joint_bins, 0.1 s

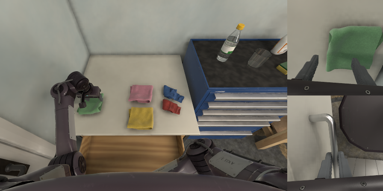R joints 31 -2 -121 83 -45 -75 76, 127 63 707, 34 -1 -94, -94 0 -34, 12. L joints 18 2 18 84 -57 -90 39, 553 279 887, 21 0 -98, 1 100 0, 66. Torso joints 822. Base. Head 0 54. Camera 128 1 1522, 58 0 -82, 0 -100 0

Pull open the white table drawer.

127 128 128 128 128 128 128 19 128 128 128 128 128 128 128 154 128 128 128 128 128 128
